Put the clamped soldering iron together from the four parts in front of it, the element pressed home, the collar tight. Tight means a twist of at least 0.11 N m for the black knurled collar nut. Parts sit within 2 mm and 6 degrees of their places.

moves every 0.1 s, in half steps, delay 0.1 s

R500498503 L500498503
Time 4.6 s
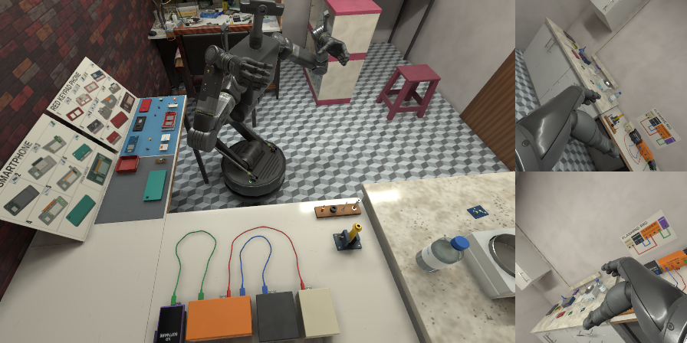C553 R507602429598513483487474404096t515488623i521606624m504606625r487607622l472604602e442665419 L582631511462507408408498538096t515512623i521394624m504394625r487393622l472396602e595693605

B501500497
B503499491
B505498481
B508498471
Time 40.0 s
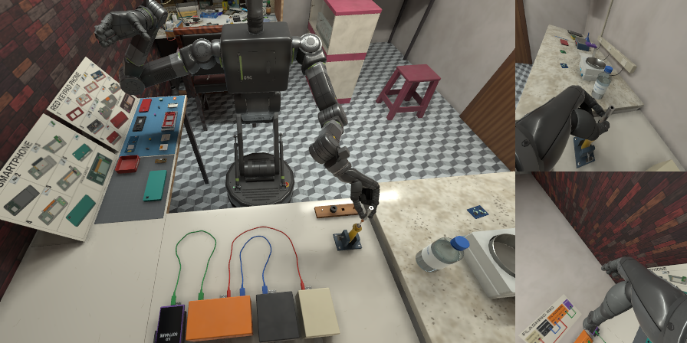C553 R404572429535513407411474463096t515488623i521606624m504606625r487607622l472604602e364637481 L575655328503556417400500496001t515466624i517444626m506456568r490459561l478460555e573657435

hold
hold
L501508501
L503520503
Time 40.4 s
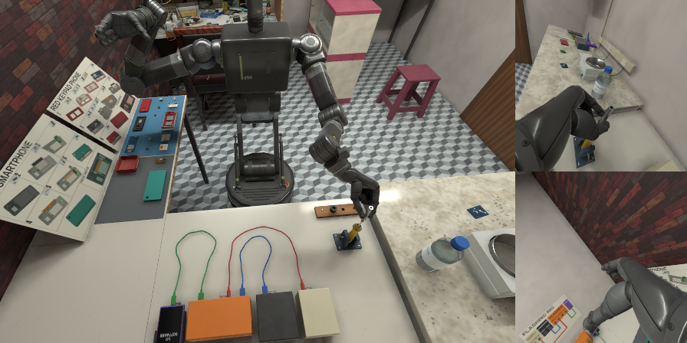C553 R404572429535513407411474463096t515488623i521606624m504606625r487607622l472604602e364637481 L575655328503556417400500496001t515466624i517444626m506456568r490459561l478460555e573657435

L503532503
L504534501
L503536500
L501536501
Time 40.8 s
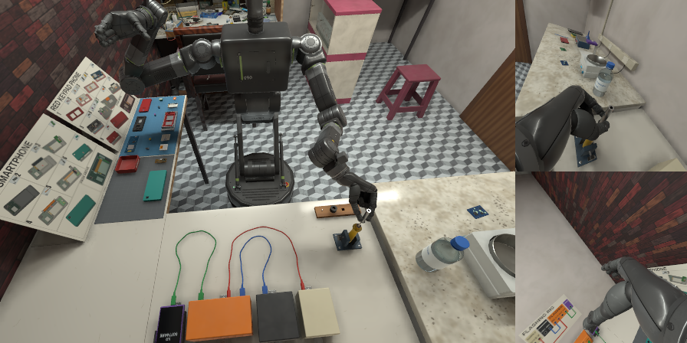C553 R404572429535513407411474463096t515488623i521606624m504606625r487607622l472604602e364637481 L575662328503556417400500496001t515466624i517444626m506456568r490459561l478460555e573661437

L501530501t502495499
L503522503
L503514503
L503510503
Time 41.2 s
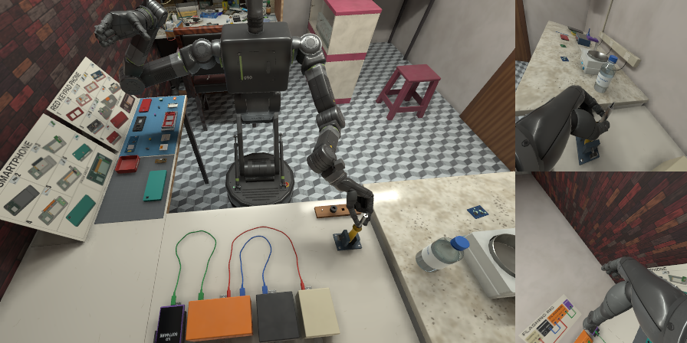C553 R404572429535513407411474463096t515488623i521606624m504606625r487607622l472604602e364637481 L575668328503556418400500496001t516466625i517444626m506456568r490459561l478460555e573663438

hold
hold
hold
L503498500500502500500t500497499i500502499
L504498501500506500500t500501500i500501500
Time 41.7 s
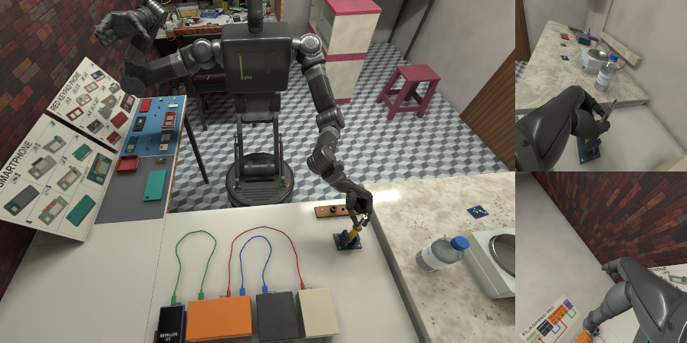C553 R404572429535513407411474463096t515488623i521606624m504606625r487607622l472604602e364637481 L575669328503556417400500496001t516466625i517444626m506456568r490459561l478460555e573663438

L504498501500506500500i500499500
L503498503500506500500t500502500i500498500
L501500501500506500500t500502500i500498500
L503500503500506500500t500503500i499497500
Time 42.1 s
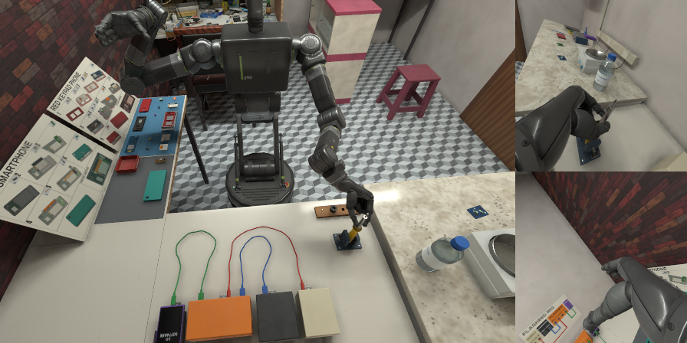C553 R404572429535513407411474463096t515488623i521606624m504606625r487607622l472604602e364637481 L575669328500556417400500501003t516468625i516442626m506456568r490459561l478460555e575664439

L503498511t500507500i499490500m500500502r500500502l500500502
L503498525t500512500i499486500m500501503
L500498544500502500500t499508500m500500505r500501503e526520525
L496500560m500500502r500500502l500500502e533528535
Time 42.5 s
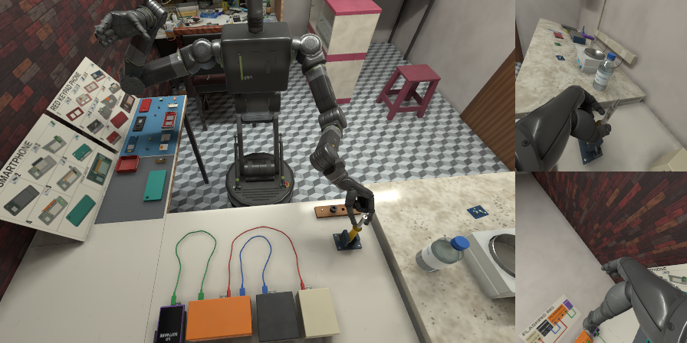C553 R404572429535513407411474463096t515488623i521606624m504606625r487607622l472604602e364637481 L575669331498557418400500503018t516477625i515431626m506457571r490459563l478460557e578667443

L489502578500502500500m500500502r500500502e536536543
L481510592m500500502r500500502
L477522597500502500500
L478540590500502500500
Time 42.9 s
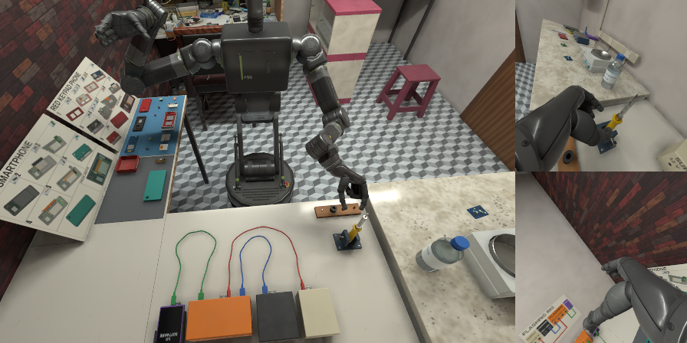C553 R404572429535513407411474463096t515488623i521606624m504606625r487607622l472604602e364637481 L573669345497557418400500504022t515479625i515427626m506457573r490460565l478460558e583673450

L483564573501502501500l501501501e521542559
L488578550501502501500
L496578524500502500500
L497568509
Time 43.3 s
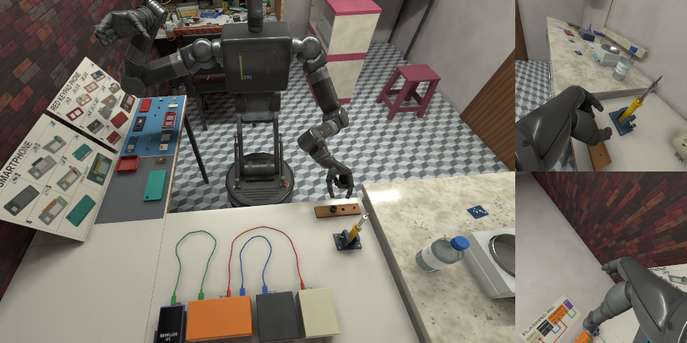C553 R404572430535513407411474463096t515488623i521606624m504606625r487607622l472604602e364637481 L569683360495557418400500506022t515479625i515427626m506457574r490460566l479461559e587683463

L500552503500502500500
L501536501
L503518500
L503510500
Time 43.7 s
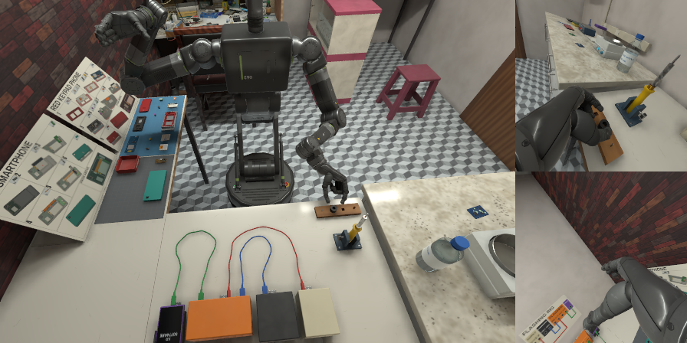C553 R404572430535513407411474463096t515488623i521606624m504606625r487607622l472604602e364637481 L568693361495557418400500507022t515479625i515427626m506457574r490460566l479461559e586685466

L503504500
hold
hold
hold
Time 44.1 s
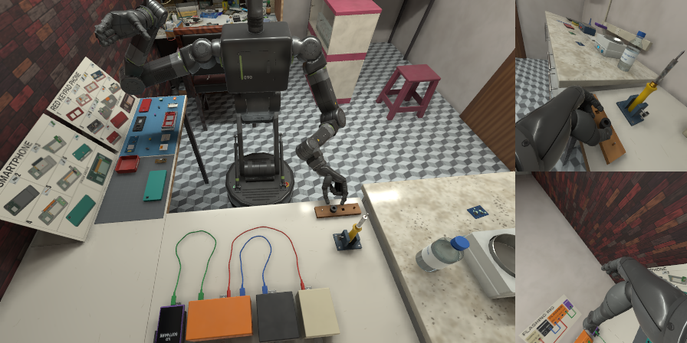C553 R404572430535513407411474463096t515488623i521606624m504606625r487607622l472604602e364637481 L568694361494557418400500507022t515479625i515427626m506457574r490460566l479461559e586686466

L501512490
L501524484e496498493
L501528484
L501524490
L501516496
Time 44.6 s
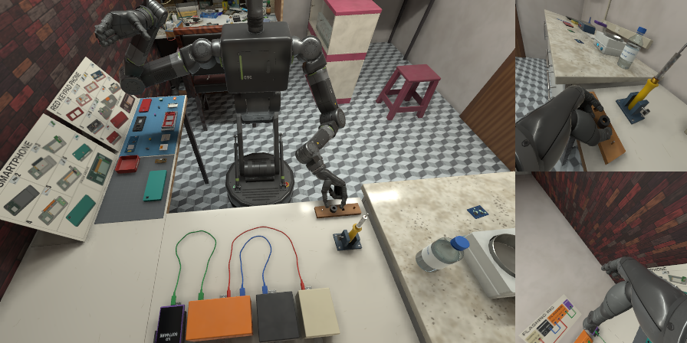C553 R404572430535513407411474463096t515488623i521606624m504606625r487607622l472604602e364637481 L568698358495557418400500507022t515479625i515427626m506457574r490460566l479461559e585686465

L501510499
hold
L501500501
L501500501i500501499
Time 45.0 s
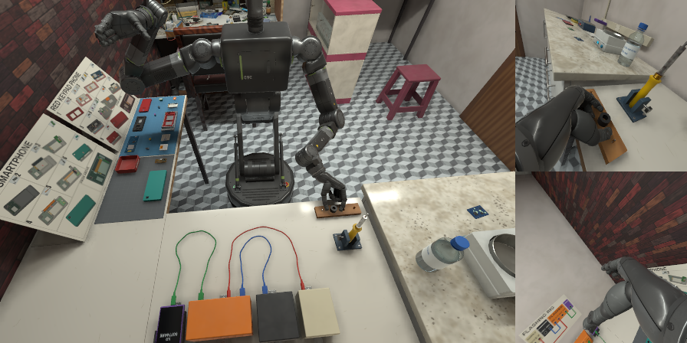C553 R404572430535513407411474463096t515488623i521606624m504606625r487607622l472604602e364637481 L568700358494557418400500507022t515479625i515427626m506457574r490460566l479461559e585686465

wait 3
Lt500499499
hold
hold
L501500499
hold
Lt499501501
hold
Lt500497500i500504500
Lt500495500
hold
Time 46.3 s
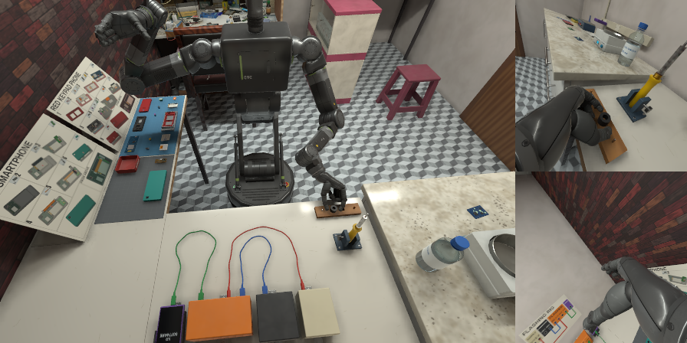C553 R404572430535513407411474463096t515488623i521606624m504606625r487607622l472604602e364637481 L568700358494557418400500507018t516477624i515430625m506457574r490460566l479461559e584686466

Lt499496500i499504500
Lt499496500
Lt499496500i500504500
Lt499496500i500505500
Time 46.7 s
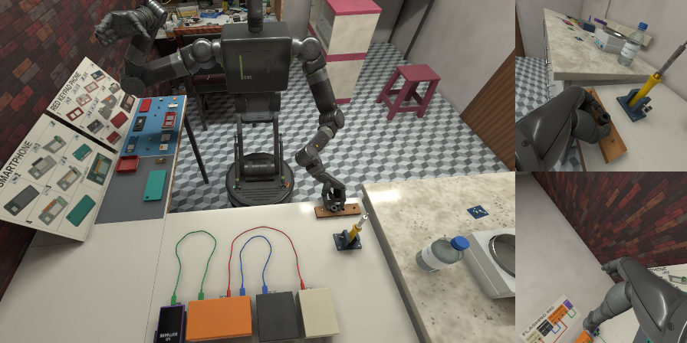C553 R404572430535513407411474463096t515488623i521606624m504606625r487607622l472604602e364637481 L568700358494557418400500507012t516472624i515434625m506457574r490460566l479461559e584686465

Lt499499500i500502500
Lt500495499i501505499m500500498r500500498l500500499
Lt500495498m500500497r500500497l500500497
L503494500t500493498i501507498m500500497
L503484500i500505499m500500497r500500497l501500498
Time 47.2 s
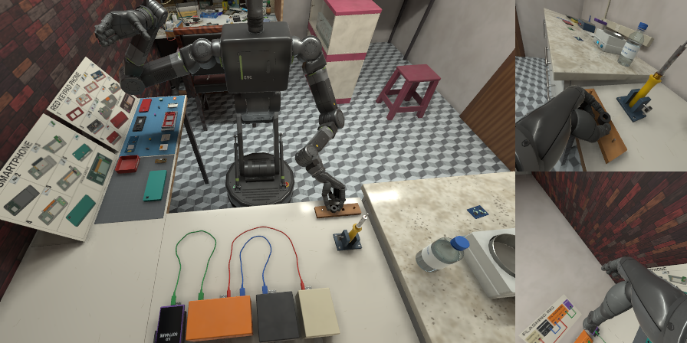C553 R404572430535513407411474463096t515488623i521606624m504606625r487607622l472604602e364637481 L568700358494557418400500507010t516471624i515435626m506457572r490460564l478461557e585686465

L503468500t500494499m500500497r500499498l500499498
L503452500r500499498
L501434499t500495499i501506499m500500498e508482480
L503416497e509474473
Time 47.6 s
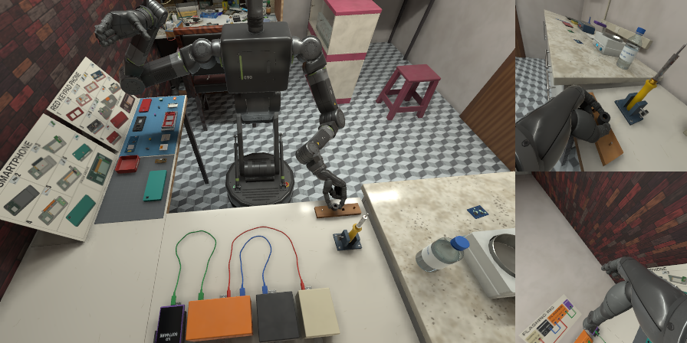C553 R404572430535513407411474463096t515488623i521606624m504606625r487607622l472604602e364637481 L568694358494557418400500507010t515470624i515435626m507457569r490459561l478460555e585685464

L506402494e508470466
L507394490501500501500e502466460
L508390483e499458452
L511390474e496452449
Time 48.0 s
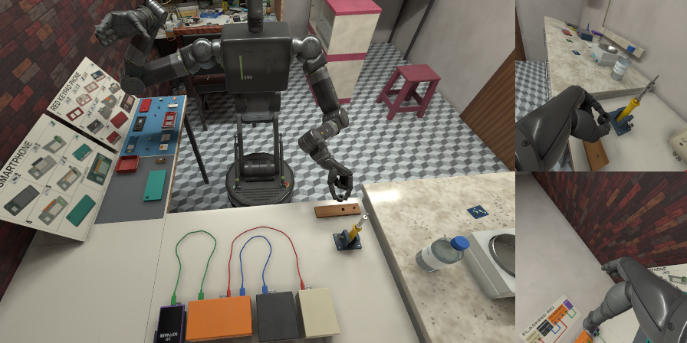C553 R404572430535513407411474463096t515488623i521606624m504606625r487607622l472604602e364637481 L569673356494557418400500507010t515471624i515435626m507456568r490459561l478460555e586677455

L516398466e495448448
L520410456
L523430450
L524452449
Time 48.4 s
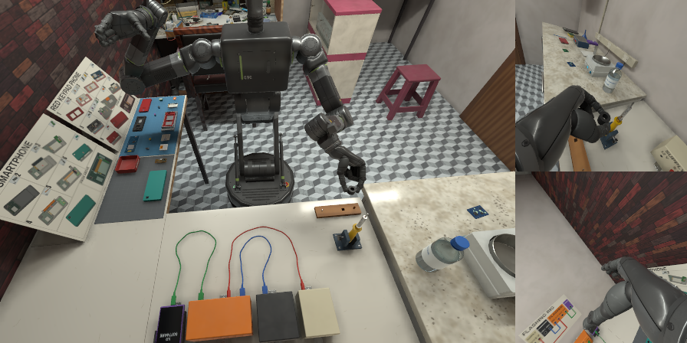C553 R404572430535513407411474463096t515488623i521606624m504606625r487607622l472604602e364637481 L572653348494557418400500507010t515471624i515435626m507456568r490459561l478460555e584666445

L520474456
L516486469
L511494480t501494499i501506498
L508498489t501495499
